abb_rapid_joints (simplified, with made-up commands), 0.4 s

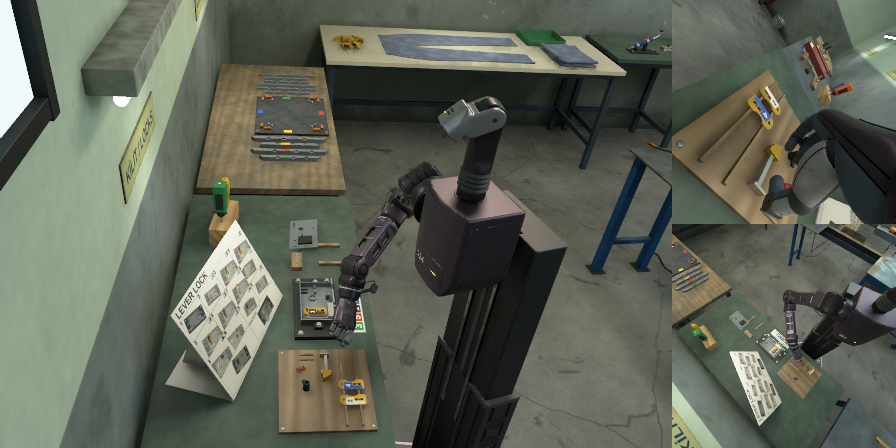R joints -33 47 -18 120 53 -31 -64, 241 -165 75, 31 -2 -95, 25 97 6, 19, tips 13 17 91, 14 61 92, 6 37 62, -8 34 55, -18 33 50. Torso joints 927. Base. Camera 721 871 1270, -32 -75 -58, -94 34 7
MoveAbsJ [-33.1,47.5,-17.7,119.8,53.2,-31.4,-63.9], v10, fine, tool0;
g_MoveTo 18.8;
Set_thumb [13.3,17.5,90.9];
Set_index [14.2,61.1,91.8];
Set_middle [5.7,36.6,62.0];
Set_ring [-7.9,33.9,55.0];
Set_little [-17.8,32.5,49.9];
Set_torso [927.4];
Set_base [0.0,0.0,0.0];

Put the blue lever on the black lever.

MoveAbsJ [-19.3,30.9,-27.8,113.7,44.0,-51.3,-52.5], v300, fine, tool0;
g_MoveTo 18.9;
Set_thumb [13.2,17.5,90.9];
Set_index [14.2,61.2,91.8];
Set_middle [5.7,36.7,61.5];
Set_little [-17.6,32.5,49.7];
